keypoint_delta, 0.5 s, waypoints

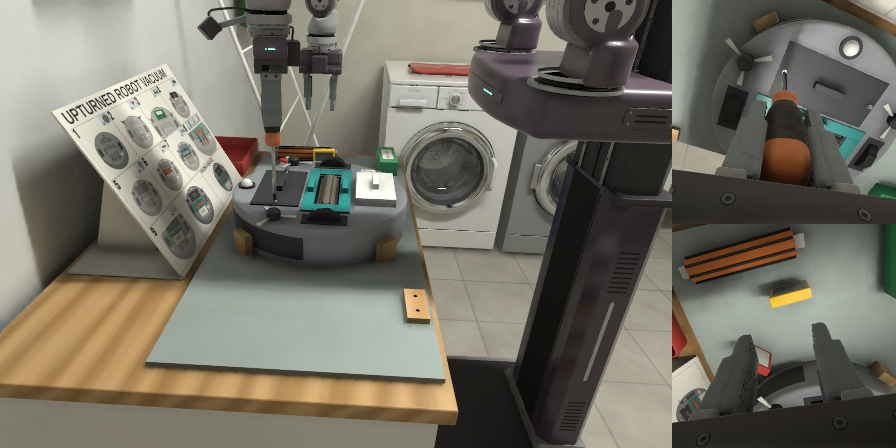R -29 265 1130, 0 100 0, 100 0 -5, 46. L -98 199 766, 0 100 0, -15 0 99, 30. Base. Camera 436, 1 46 89, 100 -3 0

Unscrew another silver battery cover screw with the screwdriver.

R500500500 L503503499467500463530500539 B500500500
